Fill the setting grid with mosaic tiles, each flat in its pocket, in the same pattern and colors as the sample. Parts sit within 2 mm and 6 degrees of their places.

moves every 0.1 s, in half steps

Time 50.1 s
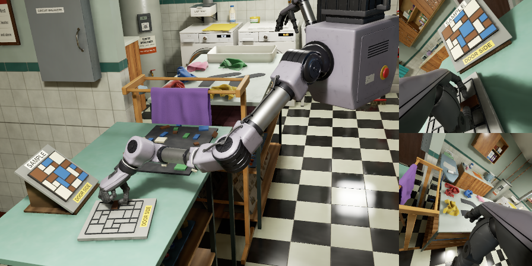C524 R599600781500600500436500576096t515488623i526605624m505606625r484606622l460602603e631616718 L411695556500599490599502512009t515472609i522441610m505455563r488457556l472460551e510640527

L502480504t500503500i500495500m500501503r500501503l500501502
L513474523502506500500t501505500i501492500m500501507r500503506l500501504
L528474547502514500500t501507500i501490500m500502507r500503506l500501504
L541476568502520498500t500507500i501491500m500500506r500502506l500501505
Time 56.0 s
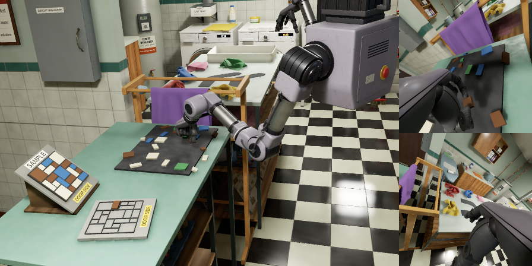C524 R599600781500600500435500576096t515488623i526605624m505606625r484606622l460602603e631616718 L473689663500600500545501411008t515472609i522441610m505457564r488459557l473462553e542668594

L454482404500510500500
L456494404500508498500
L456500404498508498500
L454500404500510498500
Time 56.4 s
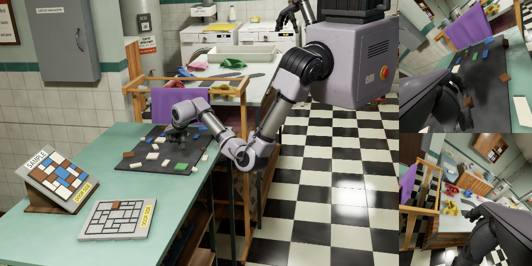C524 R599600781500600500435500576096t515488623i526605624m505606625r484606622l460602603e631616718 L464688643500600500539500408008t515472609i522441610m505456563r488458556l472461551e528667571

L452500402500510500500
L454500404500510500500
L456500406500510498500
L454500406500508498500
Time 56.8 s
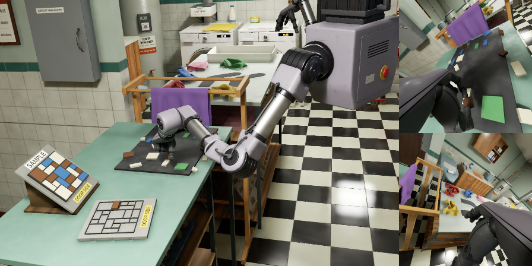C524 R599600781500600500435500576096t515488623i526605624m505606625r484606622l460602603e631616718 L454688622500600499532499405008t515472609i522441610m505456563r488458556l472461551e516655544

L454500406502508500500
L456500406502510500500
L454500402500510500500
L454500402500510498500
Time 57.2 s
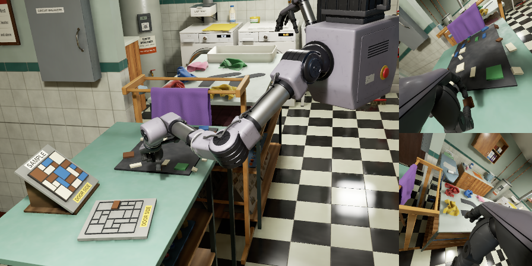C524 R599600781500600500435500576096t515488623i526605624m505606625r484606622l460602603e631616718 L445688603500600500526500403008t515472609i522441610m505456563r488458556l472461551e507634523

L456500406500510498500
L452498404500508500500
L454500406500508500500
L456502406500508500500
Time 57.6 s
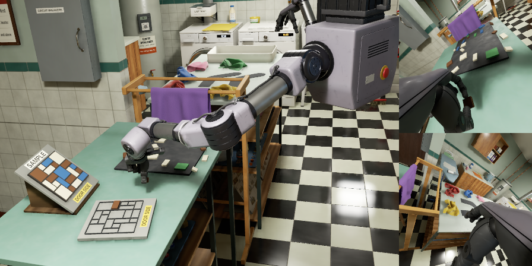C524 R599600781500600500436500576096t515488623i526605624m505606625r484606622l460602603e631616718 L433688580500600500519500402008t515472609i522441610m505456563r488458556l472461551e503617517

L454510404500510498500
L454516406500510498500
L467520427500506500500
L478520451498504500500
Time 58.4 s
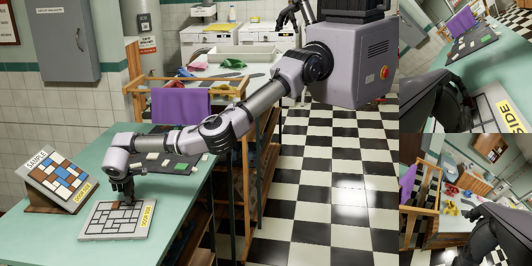C524 R599600781500600500436500576096t515488623i526605624m505606625r484606622l460602603e631616718 L424694560501600500513500401008t515472609i522441610m505456563r488458556l472461551e500623524

hold
L500500502
hold
hold
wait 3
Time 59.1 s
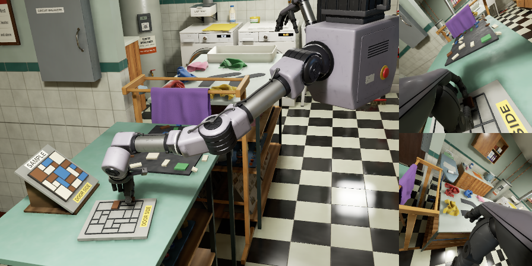C524 R599600781500600500436500576096t515488623i526605624m505606625r484606622l460602603e631616718 L424694561501600500513500401008t515472609i522441610m505456563r488458556l472461551e500623524

L500502500501500512500
L502504502501500526500
L504504502501502530500
L504504504503502526500
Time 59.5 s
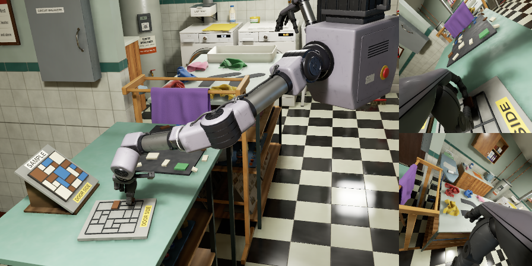C524 R599600781500600500435500576096t515488623i526605624m505606625r484606622l460602603e631616718 L424694561483599501512503401008t515472609i522441610m505456563r488458556l472461551e502615516

L502508502503500516500
L502510500
L504506502
L506502500500500500500
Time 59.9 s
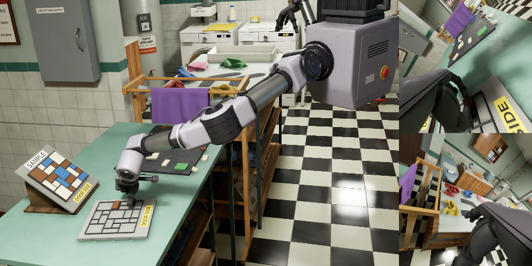C524 R599600781500600500436500576096t515488623i526605624m505606625r484606622l460602603e631616718 L424696561479598501512504401008t515472609i522442609m505456563r488458556l472461551e503611514

Lt502492496m500499500r500499500l500499500
hold
hold
Lt501496499i500503499
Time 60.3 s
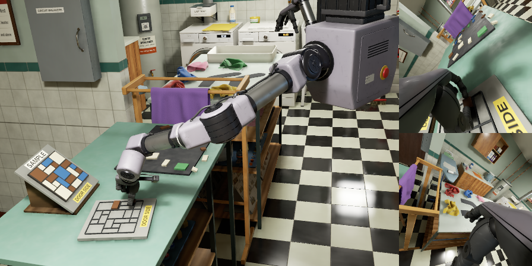C524 R599600781500600500436500576096t515488623i526605624m505606625r484606622l460602603e631616718 L424695561479598501512504401009t515472609i522442609m505455563r488457556l472460551e503610514

L502504500500500502500t500500501i500501500m500501500r500501500l500501500
Lt500501500i500499500
L502500500t500501500
L500488500t500502500i500498500
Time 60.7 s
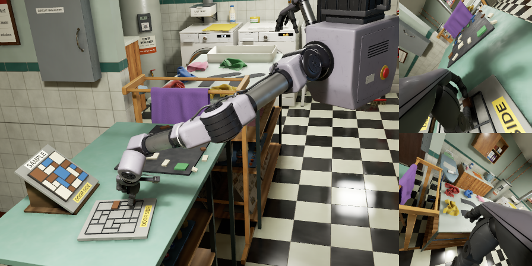C524 R599600781500600500435500576096t515488623i526605624m505606625r484606622l460602603e631616718 L425696561478598501512504401010t515473609i522441609m505456563r488458556l472461551e503610514

L498478502t500502500i500497500m500500501r500500501l500500501
L499474518500502500500t501504500i501493500m500501505r500501504l500501504
L500476536500504500500t501507500i501490500m500501507r500502506l500501505
L502476554502506500500t501509500i501488500m500501507r500502506l500502505
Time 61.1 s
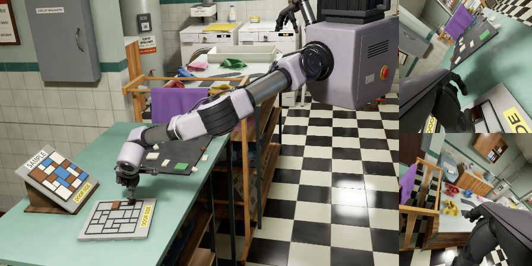C524 R599600781500600500436500576096t515488623i526605624m505606625r484606622l460602603e631616718 L424690566478597502510504401019t515478609i523432609m505457568r489460561l473462555e501605514

L507478568504506502500t500510502i501488500m500500506r500501506l500501504
L509486576504506502500t500506501m500500504r500500504l500500503
L513496578502506500500t500502500m500499503l500500502
L517500581502506500500
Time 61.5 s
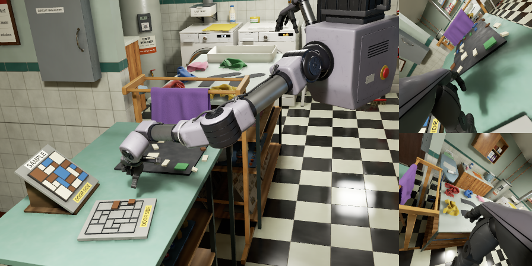C524 R599600781500600500436500576096t515488623i526605624m505606625r484606622l460602603e630616718 L427688582478597505505506400031t515485610i524422610m505457574r489460566l473463559e502615516

L518500585504506500500t500499499l500500501
L520502587504506500500
L520500589504506500500
L522500593504506500500
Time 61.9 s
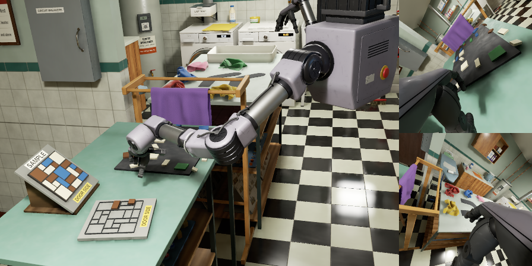C524 R599600781500600500436500576096t515488623i526605624m505606625r484606622l460602603e630616718 L431688599479597508501508400031t515485609i524422610m505456574r489460566l473462559e505632525

L524500597504506500500
L528500599504506498500
L530500601502506496500
L532502599502506496500
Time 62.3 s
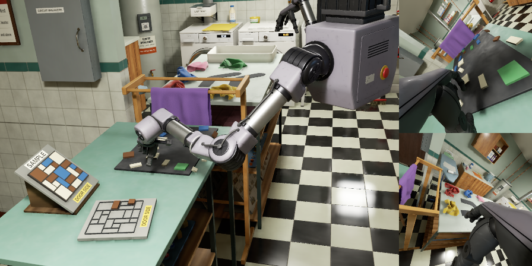C524 R599600781500600500436500576096t515488623i526605624m505606625r484606622l460602603e630616718 L438688623481598511496511401031t515485609i524422610m505456574r489460566l473462560e507647543

L536502603502506496500
L538500602502506496500
L540498600500506496500
L544500600500506494500
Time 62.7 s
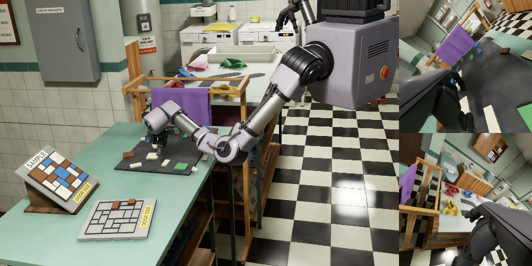C524 R599600781500600500436500576096t515488623i526605624m505606625r484606622l460602603e630616718 L445688643485598513493512401031t515485609i524422610m505456574r489460566l473462560e511655565

L548500600500506494500
L552500598498506494500
L552500592496504494500
L554500592494506494500
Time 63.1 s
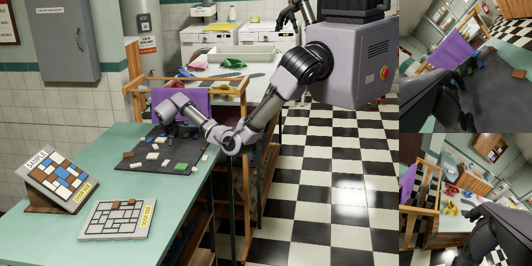C524 R599600781500600500436500576096t515488623i526605624m505606625r484606622l460602603e630616718 L456688664490599512489511401031t515485609i524422610m505456574r489460566l473462560e518658586

L556500590494506492500
L556500584494506492500
L557502580492506494500
L561510575492506494500
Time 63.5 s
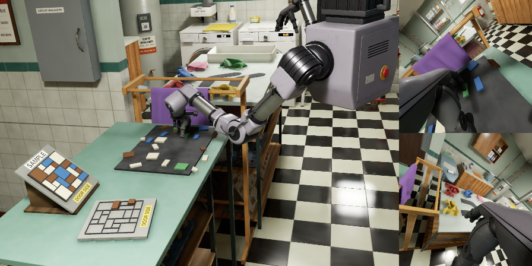C524 R599600781500600500436500576096t515488623i526605624m505606625r484606622l460602603e630616718 L471688684496600506484505401031t515485609i524422610m505456574r489460566l473462560e525655605

L561518569490504494500
L550520552490504494500
L536516535494504496500
L517514515
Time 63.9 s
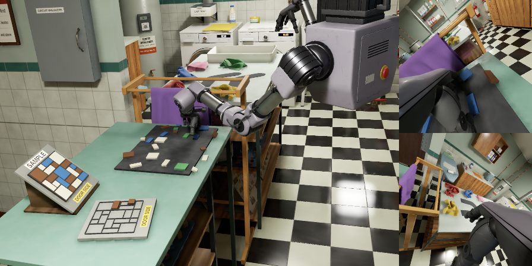C524 R599600781500600500436500576096t515488623i526605624m505606625r484606622l460602603e631616718 L481692694500600500481500402031t515485609i524422610m505456574r489460566l473462560e531651616

L504512504
L500506500500500500500
hold
hold
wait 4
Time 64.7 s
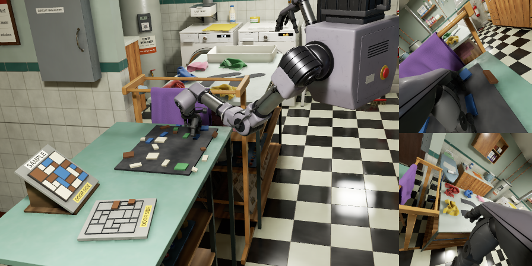C524 R599600781500600500436500576096t515488623i526605624m505606625r484606622l460602603e631616718 L481693694500600500481500402031t515485609i524422610m505456574r489460566l473462560e532651616

L498512502
L498522504500498500500
L498522504
L500516502
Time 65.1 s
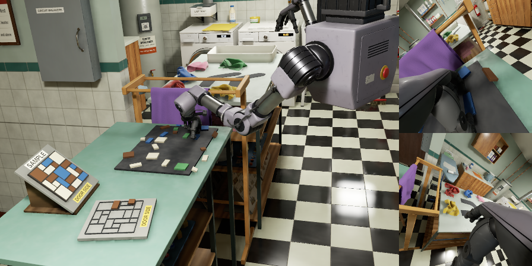C524 R599600781500600500436500576096t515488623i526605624m505606625r484606622l460602603e631616718 L481697695500600500482500402031t515485609i524422610m505456574r489460566l473462560e531651616

L500510500
hold
hold
hold
Lt500497499i500504500
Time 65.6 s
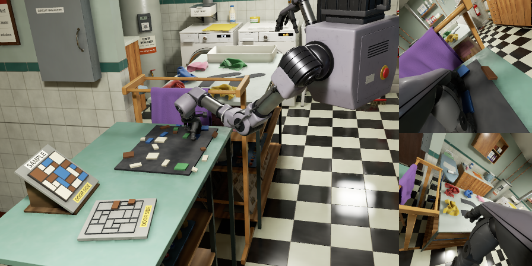C524 R599600781500600500436500576096t515488623i526605624m505606625r484606622l460602603e631616718 L481698695500600500482500402031t515485609i524422610m505456574r489460566l473462560e532651616

Lt500496499i499505500
hold
Li500501500
Lt501495499i500503499m500500499r500500499l500500499
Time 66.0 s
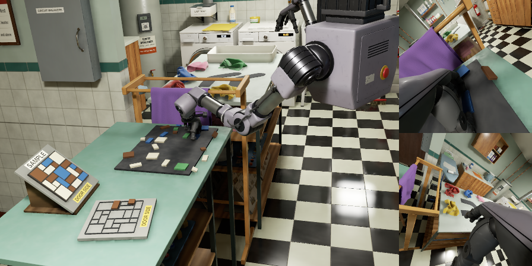C524 R599600781500600500436500576096t515488623i526605624m505606625r484606622l460602603e631616718 L481698695500600500482500402027t515483608i523425610m505456574r489460566l473462560e532651616

Lt501492499i500505498m500500497r500500497l500500497
Lt501492499i500506498
Lt501492499i500507498m500500497r500500497
Lm500500497r500500497l500500498
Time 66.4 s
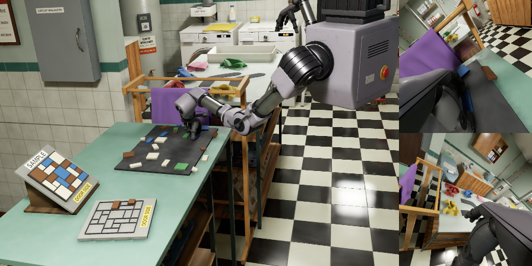C524 R599600781500600500436500576096t515488623i526605624m505606625r484606622l460602603e631616718 L481698694500600500482500402025t515481608i523425609m505456571r489460563l473462557e532651616

Lm500500497l500500498
Lm500500497r500500497l500500498
L500494502m500500497r500499497l500500498
L500486502
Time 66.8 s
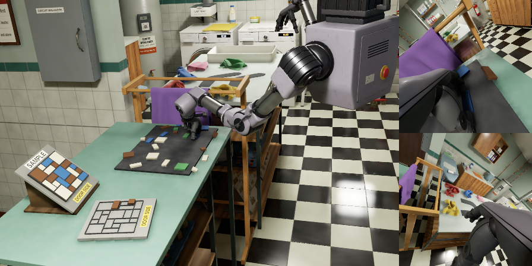C524 R599600781500600500436500576096t515488623i526605624m505606625r484606622l460602603e631616718 L481698695500600500482500402025t515481609i523425609m505456567r489460559l473462554e532651616

L495474488m500500497r500499498l500499498
L486466463500498498500
L477462435500496496500
L468464415498496496500m500499498r500499499l500499499
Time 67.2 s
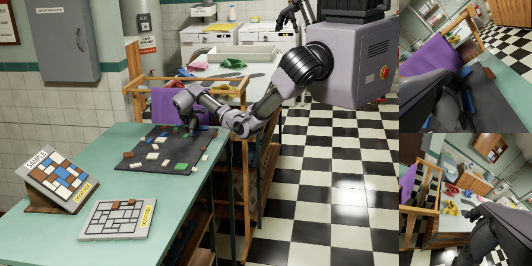C524 R599600781500600500435500576096t515488623i526605624m505606625r484606622l460602603e631616718 L478691687501600500484500401025t515481609i523426609m505456564r488459557l473461552e530654611

L466476403498496494500
L464488399500494494500
L464498399500494494500r500499499l500499499
L464502399498494494500
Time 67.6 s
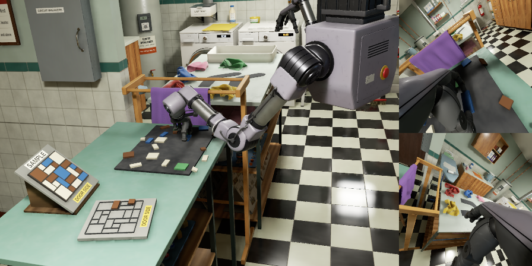C524 R599600781500600500435500576096t515488623i526605624m505606625r484606622l460602603e631616718 L470688666504600500487500401026t515481609i523426609m505455563r488458556l472460552e523659594

L464500401498494494500
L464500403500496494500
L464500403500496494500
L464500399498494494500
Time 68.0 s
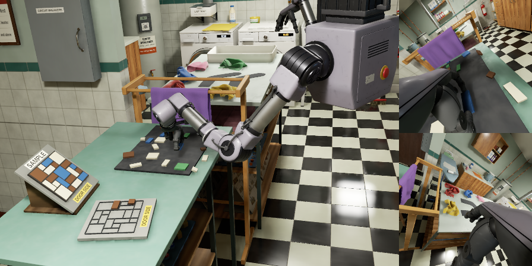C524 R599600781500600500435500576096t515488623i526605624m505606625r484606622l460602603e631616718 L463688645508600499491500400026t515481609i523426609m505455563r488457556l472460551e515658572

L466500401498494496500
L466502403500494496500
L464500399500494494500
L464500401500494494500
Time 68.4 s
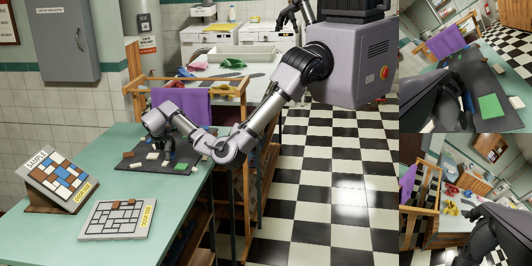C524 R599600781500600500435500576096t515488623i526605624m505606625r484606622l460602603e631616718 L455688624511599498496499400026t515481609i523426609m505455563r488457556l472460551e508650550

L464500403500494494500
L464500401500496494500
L464500401500496496500
L464500399498494496500
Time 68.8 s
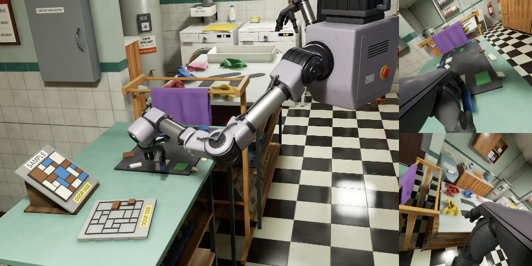C524 R599600781500600500435500576096t515488623i526605624m505606625r484606622l460602603e631616718 L447688603515599499500499400026t515481609i523426609m505455563r488457556l472460551e504637533

L464500401498494494500
L464500403500494494500
L464500403500494496500
L464500401498494496500
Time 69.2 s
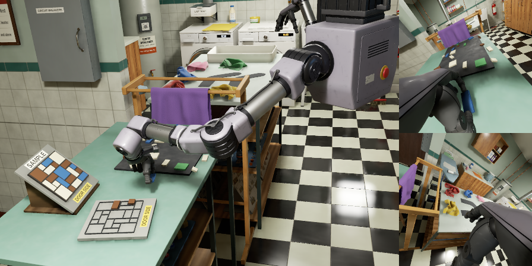C524 R599600781500600500435500576096t515488623i526605624m505606625r484606622l460602603e631616718 L441688584518598499504498400026t515481609i523426609m505455563r488457556l472460551e501626525

L464506399498494496500
L464514403498494496500
L468520413498496496500
L477520435498498496500
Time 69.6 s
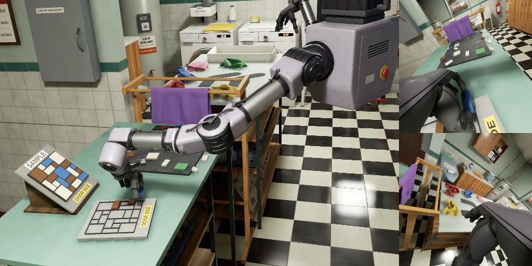C524 R599600781500600500436500576096t515488623i526605624m505606625r484606622l460602603e631616718 L432690561521598500508498400026t515481609i523426609m505455563r488457555l472460551e498624528

L488518462498498498500
L495514484
L500510498
hold
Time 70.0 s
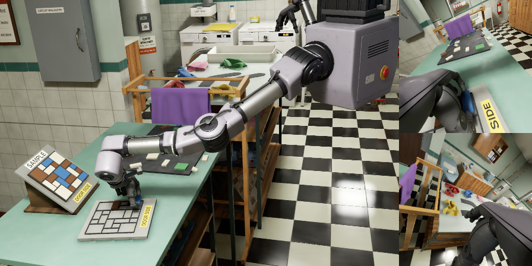C524 R599600781500600500436500576096t515488623i526605624m505606625r484606622l460602603e631616718 L431693556522597500509497400026t515481609i523426609m505455563r488457555l472460551e496625533

hold
L498500500
hold
L500500500
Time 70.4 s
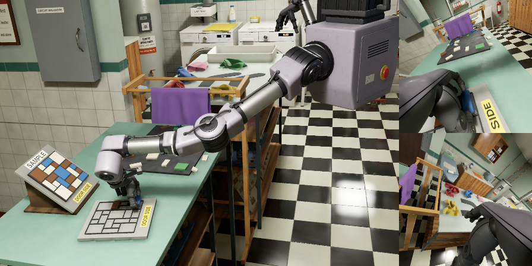C524 R599600781500600500436500576096t515488623i526605624m505606625r484606622l460602603e631616718 L430693556522597499509497400026t515481609i523426609m505455563r488457555l472460551e496625534

hold
hold
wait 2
L500506502500500496500
L500514504500500494500
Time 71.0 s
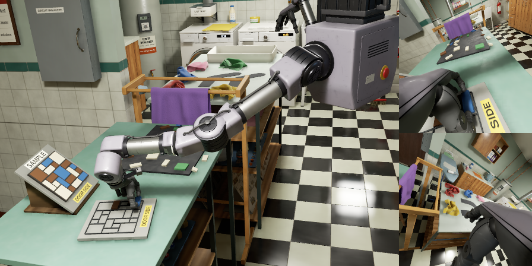C524 R599600781500600500436500576096t515488623i526605624m505606625r484606622l460602603e631616718 L431694556524597499509497400026t515481609i523426609m505455563r488457555l472460551e496626535

L502514506
L502510502
L498506500
L494504502
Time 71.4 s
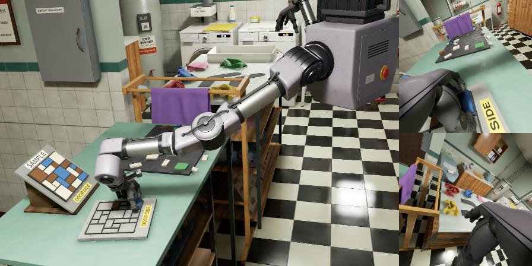C524 R599600781500600500436500576096t515488623i526605624m505606625r484606622l460602603e631616718 L430696557525597499509497400026t516481609i523426609m505455563r488457555l472460551e494626539

hold
hold
hold
Lt500494498i500504499
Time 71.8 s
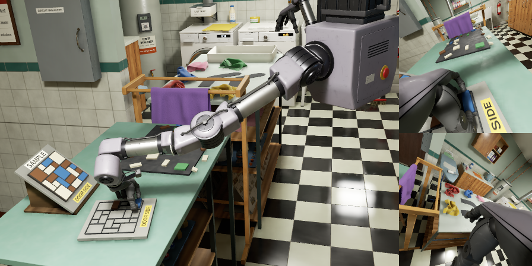C524 R599600781500600500435500576096t515488623i526605624m505606625r484606622l460602603e631616718 L430696557525597499509496400026t516481609i523426609m505455563r488457555l472460551e493626541

Lt500498500i500502500
L500500500500502502500t500501500i500499500
hold
L500490500500500500500t500501500i500499500
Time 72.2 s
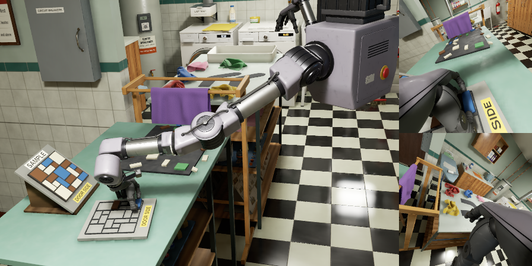C524 R599600781500600500436500576096t515488623i526605624m505606625r484606622l460602603e631616718 L430696557524597498508496400027t516482609i524425609m505455563r488457555l472460551e494626541

L498478504500498498500t500502500i500499500
L499472522500492502500t500503500i500498500m500501503r500501502l500501502
L506472548500484504500t499503500m500501507r500502506l500501504
L513474576498476506500m500502507r500502508l500501504
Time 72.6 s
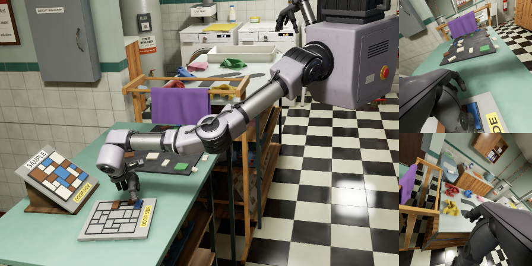C524 R599600781500600500435500576096t515488623i526605624m505606625r484606622l460602603e631616718 L430691562523597499514496401030t516485609i524423609m505456566r488458558l472461553e498625531

L514478599498470510500i500499501m500501507r500502506l500501505
L517488613498466510500m500500505r500501505l500501504
L519496615498466510500l500501504
L517500613499466512500
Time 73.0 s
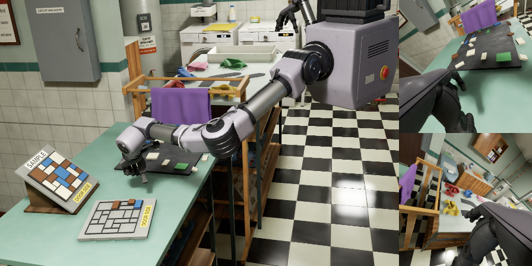C524 R599600781500600500436500576096t515488623i526605624m505606625r484606622l460602603e631616718 L434688586515599500540494409031t516485609i524422610m505457573r489460565l473462559e502625522

L515500613499466512500m500500501
L513498614501464512500
L513498614499464512500
L513500612497464514500
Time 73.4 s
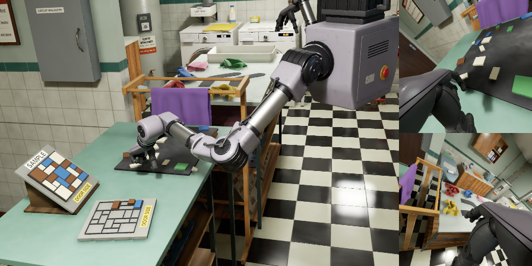C524 R599600781500600500436500576096t515488623i526605624m505606625r484606622l460602603e630616718 L436688610507600501563496422031t515485609i524422610m505457574r489460566l473462559e508644535

L513500612497464514500
L510500592496472510500
L507500566498480506500
L504498536498488504500
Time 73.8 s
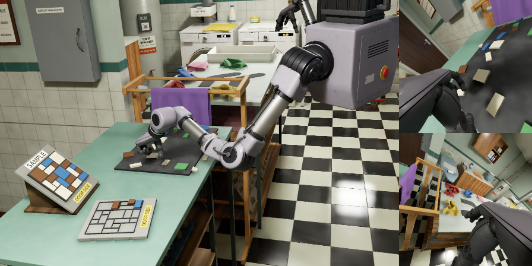C524 R599600781500600500436500576096t515488623i526605624m505606625r484606622l460602603e631616718 L438688628501600501576500435031t515485609i524422610m505457574r489460566l473462559e516659559

L503500514
hold
hold
B500499500
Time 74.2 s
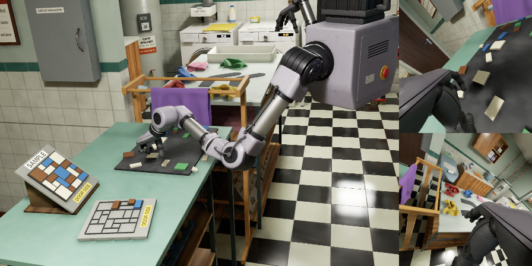C524 R599600781500600500436500576096t515488623i526605624m505606625r484606622l460602603e631616718 L438688628500600500577500436031t515485609i524422610m505457574r489460566l473462559e517660562

B505495503
B515485509
B526474516
B534466521
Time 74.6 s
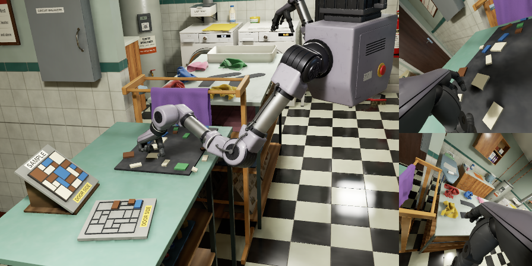C524 R594600791500600500433500574096t515488623i526605624m505606625r484606622l460602603e628616727 L438688633501600500579500438031t515485609i524422610m505457574r489460566l473462559e519660568

B537463522
B534466520
B528472516
B516483510
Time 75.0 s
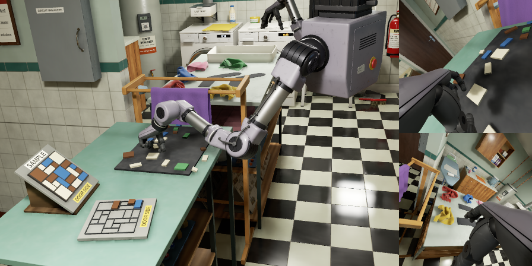C524 R585599809500600500429500570096t515488623i526605624m505606625r484606622l460602603e622616748 L438688643500600500582500443031t515485609i524422610m505457574r489460566l473462559e522660582

hold
hold
hold
hold
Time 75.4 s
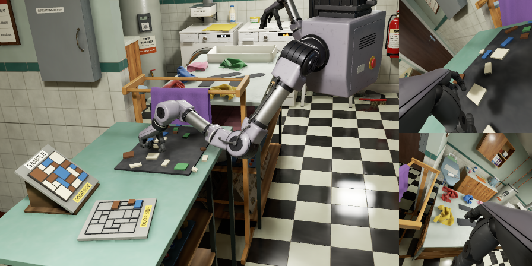C524 R585600809500600500429500570096t515488623i526605624m505606625r484606622l460602603e621616749 L438688642500600500582500443031t515485609i524422610m505457574r489460566l473462559e522660584

hold
hold
L501500528500492500500
L502502558500484500500
L504500590500476500500
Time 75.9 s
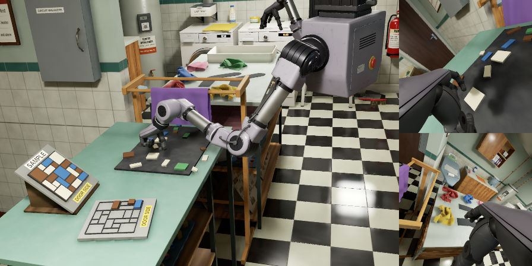C524 R585600809500600500429500570096t515488623i526605624m505606625r484606622l460602603e621616749 L438688648501600500585500448031t515485609i524422610m505457574r489460566l473462559e524661592

L502498604500472500500
L505498614500470502500
L505500614498470502500
L505508616498470500500
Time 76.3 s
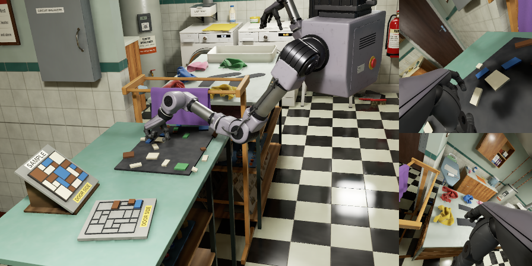C524 R585600809500600500429500570096t515488623i526605624m505606625r484606622l460602603e621616749 L439688671501600500594499467031t515485609i524422610m505457574r489460566l473462559e528659620

L505514610500472502500
L506518592500476502500
L505520562500484502500
L499516530500492502500
